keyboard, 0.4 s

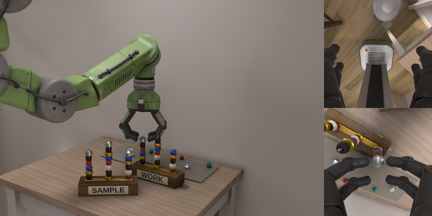R -46 332 991, 0 100 0, -100 0 2, 25, tips 18 -21 130, 18 21 130, -18 21 131, -18 -21 131. L -562 266 1033, 0 100 0, 98 0 18, 126, tips 18 74 147, 18 -74 147, -18 -74 147, -18 74 147. Base. Camera 1253, 1 23 97, 100 -3 0

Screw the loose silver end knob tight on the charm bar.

R> a12 r1 s4 q41
